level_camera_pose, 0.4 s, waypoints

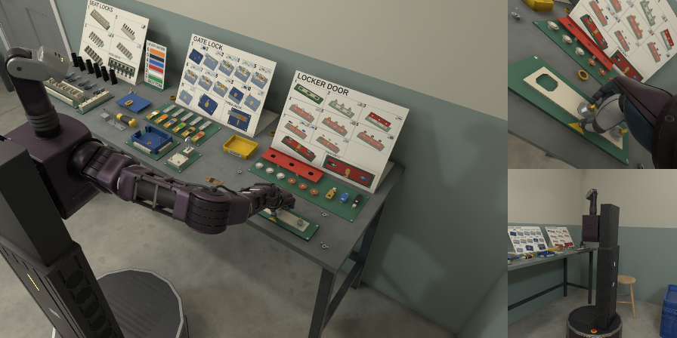R 82 978 849, 2 100 3, 60 -4 80, 20, tips 13 16 105, 13 62 106, 5 37 62, -9 34 55, -18 33 49. Base. Camera 1803, 0 68 73, 100 0 0
R521744462502600503560496580020t500500500i500500500m500500500r500500500l500500500 B500500500

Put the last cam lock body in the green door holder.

R520730463502600503555496584019t500501500l500500501
